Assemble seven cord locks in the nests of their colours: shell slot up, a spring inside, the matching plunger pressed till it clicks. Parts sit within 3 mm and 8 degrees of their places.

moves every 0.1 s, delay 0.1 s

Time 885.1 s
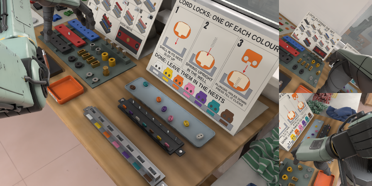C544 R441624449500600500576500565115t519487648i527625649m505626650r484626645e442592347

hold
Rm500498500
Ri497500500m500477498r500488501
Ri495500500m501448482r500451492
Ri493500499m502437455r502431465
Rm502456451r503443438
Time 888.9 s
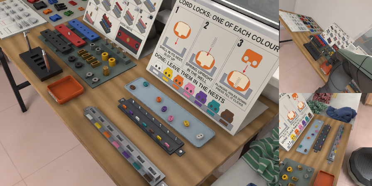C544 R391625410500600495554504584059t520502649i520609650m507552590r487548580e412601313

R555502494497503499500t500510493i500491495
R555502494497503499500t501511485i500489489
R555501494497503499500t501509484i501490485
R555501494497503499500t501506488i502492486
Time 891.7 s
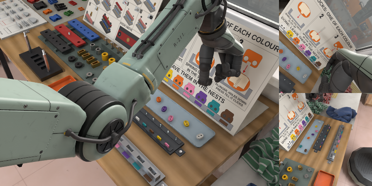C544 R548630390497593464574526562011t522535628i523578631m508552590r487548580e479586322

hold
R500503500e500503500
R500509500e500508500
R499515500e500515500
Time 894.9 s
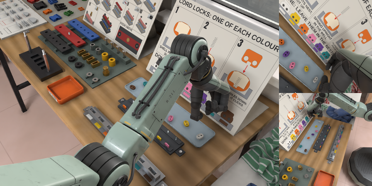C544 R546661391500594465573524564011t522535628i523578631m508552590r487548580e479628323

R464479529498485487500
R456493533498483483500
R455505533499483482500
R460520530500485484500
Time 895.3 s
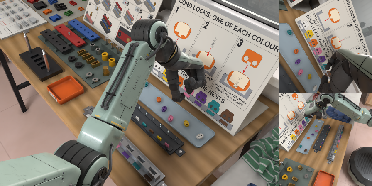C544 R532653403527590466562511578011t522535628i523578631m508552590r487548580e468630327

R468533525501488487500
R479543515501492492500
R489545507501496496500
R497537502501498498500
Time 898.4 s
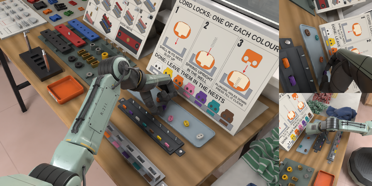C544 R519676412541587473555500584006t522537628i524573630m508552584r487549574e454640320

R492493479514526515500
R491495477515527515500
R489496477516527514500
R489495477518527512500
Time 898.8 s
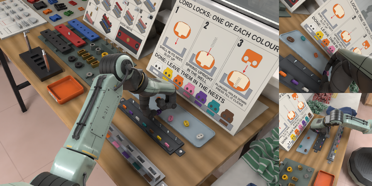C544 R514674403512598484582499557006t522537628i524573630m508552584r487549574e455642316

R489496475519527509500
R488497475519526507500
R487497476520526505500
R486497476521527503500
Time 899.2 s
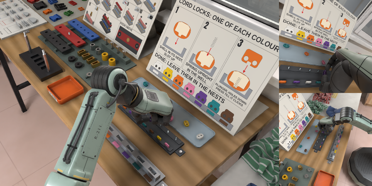C544 R508672394498599513598499520006t522537628i524573630m508552584r487549574e451649305

R485498476521527501500
R485498476521526499500
R485498477520525497500
R484499479519524495500
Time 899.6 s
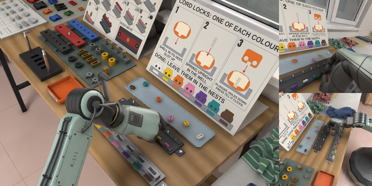C544 R502670384509590543598500480006t522537628i524573630m508552584r487549574e443655289

R484499480518524493500
R484499480517524492500
R484500481516524490500
R484500482515524488500
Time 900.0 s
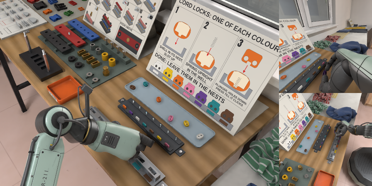C544 R496669376537573557584500446006t522537628i524573630m508552584r487549574e437658277

R486502485513521489500
R490508490509516492500
R494510495505509495500
R497506498502504497500
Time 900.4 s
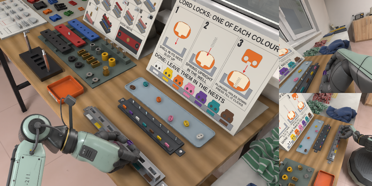C544 R492670370562556555566501425006t522537628i524573630m508552584r487549574e435658276

hold
hold
R500501501499500501500
R500504502
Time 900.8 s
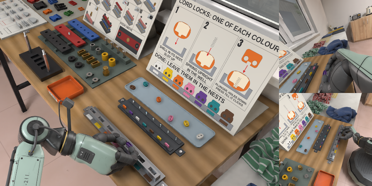C544 R492671370564555554565500424006t522537628i524573630m508552584r487549574e435658276

R501505501
R501504500
R500503500
R500503501
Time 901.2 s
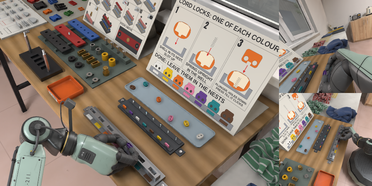C544 R492673370564556554564500424006t522537628i524573630m508552584r487549574e435658277

hold
R499500499
hold
R499500499
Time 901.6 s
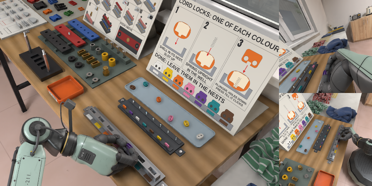C544 R492673370563556554565500424006t522537628i524573630m508552584r487549574e435658277

hold
R501501501
hold
R500500500
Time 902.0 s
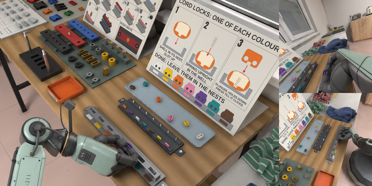C544 R492674370563556554565500424006t522537628i524573630m508552584r487549574e435658276

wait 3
Rt500501500i500499500
Rt500501500i500499500
Rt500499500i500501500
hold
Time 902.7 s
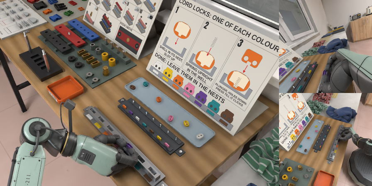C544 R492673370563556554565500424006t522537628i524573631m508552584r487549574e435658276

Rt500498500i500502500
Rt500499500i500503500m500500502r500500502
Rm500500503r500499504
Rt500501500m500500504r500499504
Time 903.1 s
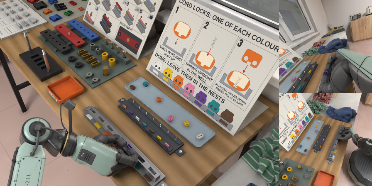C544 R492673370563556554565500424009t522535628i524575630m508552584r487549574e435658276

Rm500500504r500499503
hold
hold
R502492502499497501500t500498500i499502500
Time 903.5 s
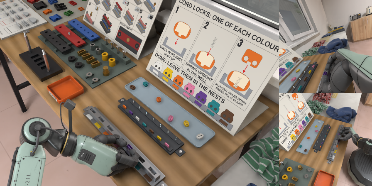C544 R492673370563556554565500424009t522536628i524576630m508552589r487548579e435658277

R504484505497492504500r500500501
R508488511493483507500
R512496517489476510500
R514499519487473509500
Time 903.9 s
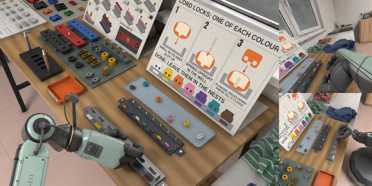C544 R494670374548565559578500437011t522534628i523578631m508552589r487548580e435658275

R513499520486473508500
R512499520486474506500
R512499521486474504500
R512501521484474503500
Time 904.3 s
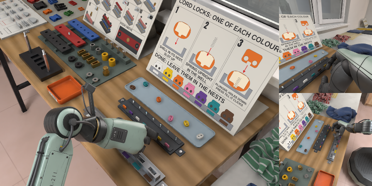C544 R498670383516581556596500472012t522534628i523578631m508552589r487548580e438657277

R512501522484473502500
R511501523483472501500
R511500524483472498500
R511500524484472496500
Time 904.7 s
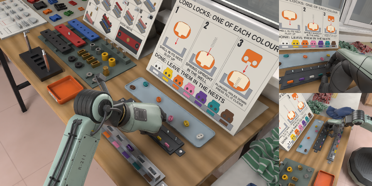C544 R501671391496592539600501508012t522534628i523578631m508552589r487548580e444655289

R510501524484472495500
R509502524484472493500
R508502525485471491500
R508502524486471489500
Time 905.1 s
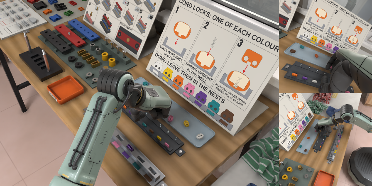C544 R506672401494599508584500554012t522534628i523578631m508552589r487548580e452649303

R507502523488472488500
R506502523489472487500
R506503523491472486500
R506503522493471485500
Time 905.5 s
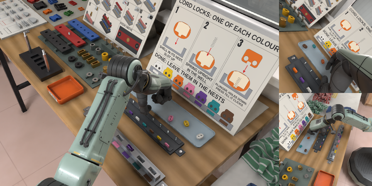C544 R510673411513599491554501584012t522534628i523578631m508552589r487548580e457643313

R506503521494471484500
R506504520496472483500
R505504520498472482500
R505506516499475484500
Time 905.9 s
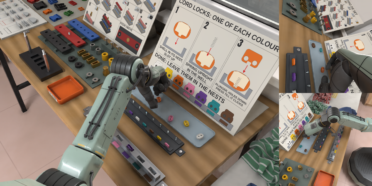C544 R514674420541591494514500599012t522534628i523578631m508552589r487548580e458641317

R503509511501482489500
R502509506501489494500
R501505502
hold
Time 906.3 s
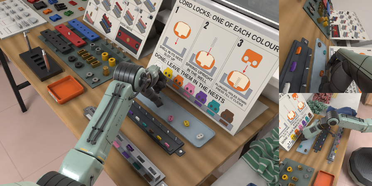C544 R516676425554584505490501599012t522534628i523578631m508552589r487548580e458642316

hold
R500504500
R500507500
R500508500
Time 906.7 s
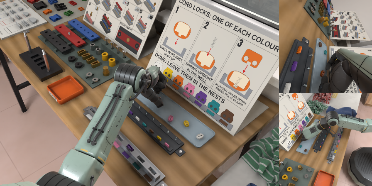C544 R516678425553584505490500599012t522534628i523578631m508552589r487548580e458642316

R500507500
hold
R500501500
hold
hold
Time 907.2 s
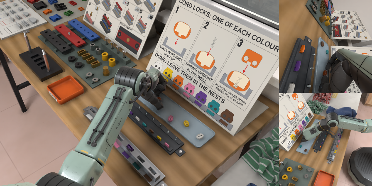C544 R516680425553584505490500600011t522534628i523578630m508552589r487548580e458642315

Rt500503500i500497500
Rt500505500i500495500
hold
Ri500495500
Rt500497500i500500501
R500501500500500499500t500498499i500499499m500500498r500501498
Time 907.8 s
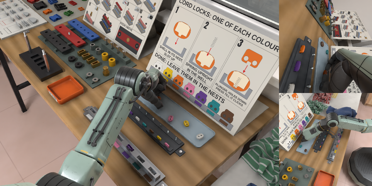C544 R516679425553584505490500600006t522538629i524574630m508552589r487548580e458642315

Rm500500497r500500497
Rt500501500i500498500m500500497r500500497
Rm500500497r500500497
R500500500i500499500
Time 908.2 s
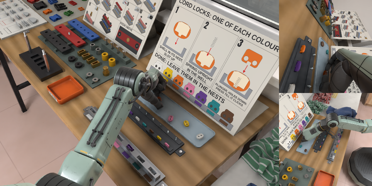C544 R516680425554584505490500600007t522537628i524573630m508552586r487548577e458642315

Rt500502500i500499500m500500498r499501498
hold
Ri500498500
hold
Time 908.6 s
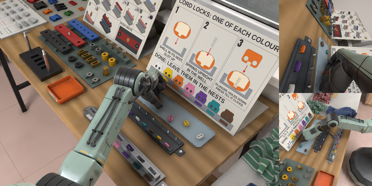C544 R516679425554584505490500600006t522537629i524573630m508552584r486549574e458642315

R500498500500501500500
R499491499500503502500
R497485497500507505500t501502499
R493488493500517510500
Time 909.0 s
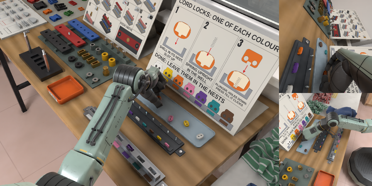C544 R516677425552585504493500600006t522537629i524573631m508552584r486549574e458642315

R489492490501525515500
R488495488503528517500
R488495487504529517500
R487496485506529517500
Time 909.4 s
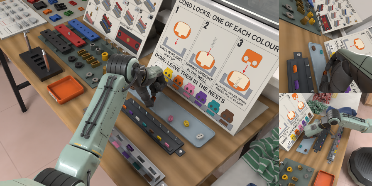C544 R510674420531595491530499595006t523537629i524573631m508552584r486549574e457641317

R487496485508529516500
R488497484509529515500
R488497484511529514500
R487497483512529512500
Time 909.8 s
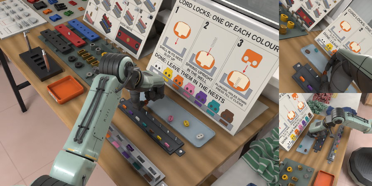C544 R504673414507600495564499577006t523537629i524573631m508552584r486549574e455643315

R486497483513529511500
R485498483515528509500
R484498482516528507500
R484498482516528505500
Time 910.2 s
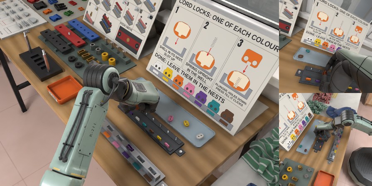C544 R497672407492598518591500542006t523537629i524573631m508552584r486549574e449649306

R483498483516528504500
R483499484516527502500
R483500484516527500500
R483500485516526498500
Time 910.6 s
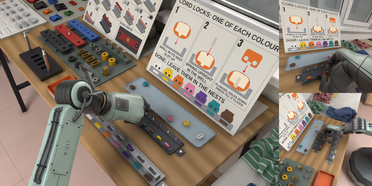C544 R490670400502588547600500495006t523537629i524573631m508552584r486549574e442654294

R482499486515526496500
R482499487515526495500
R481500487514526493500
R481501487513527492500
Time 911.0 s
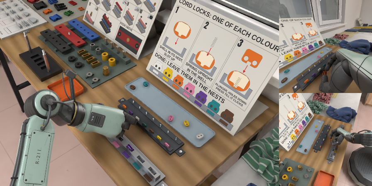C544 R483669394529574560590500456006t523537629i524573631m508552584r486549574e436656288

R480500488513528490500
R483503491511523491500
R488509494507515493500
R494510497503509496500
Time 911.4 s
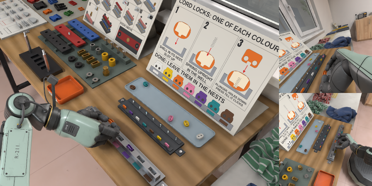C544 R477669389557559557570501429006t523537629i524573631m508552584r486549574e431654293

hold
hold
hold
hold
R500502500
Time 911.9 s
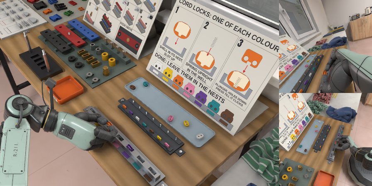C544 R476671388564555554564500424006t523537629i524573631m508552584r486549574e430653295

R500505500
R500505500
R501504500
R501503500
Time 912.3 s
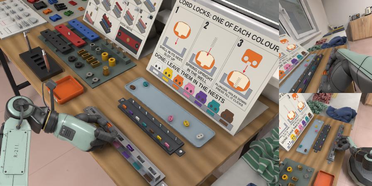C544 R476672388564555554564500424006t523537629i524573631m508552584r486549574e430654295

R501502500
R500501500
R499501499
hold
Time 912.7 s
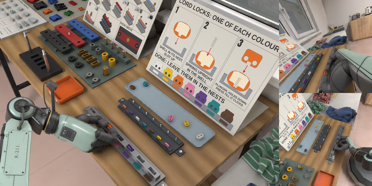C544 R477673389564555554565500424006t523537629i524573631m508552584r486549574e430654295

R499500499
hold
R500500501
hold
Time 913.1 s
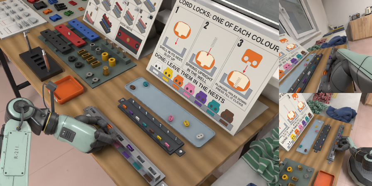C544 R476674388564555554565500424006t523537629i524573631m508552584r486549574e430654295

hold
hold
Rt499501499i500499499
Rt500500501i500499500
Rt500499500i500501500
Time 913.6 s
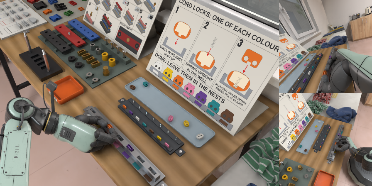C544 R476674388564555554565500424006t522537629i524573631m508552584r486549574e430654295

hold
Rt500498500i500502500
Ri499503500m500500503r500499502
Rt500499500m500500504r500499504
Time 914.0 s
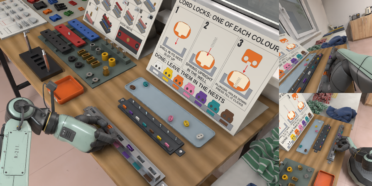C544 R476674388564555554565500424008t522536629i524574631m508552584r486549574e430654295

Rt500501500i500502500m500500503
Rt500501500
hold
hold
R502492502498496501500t500498500i500501500
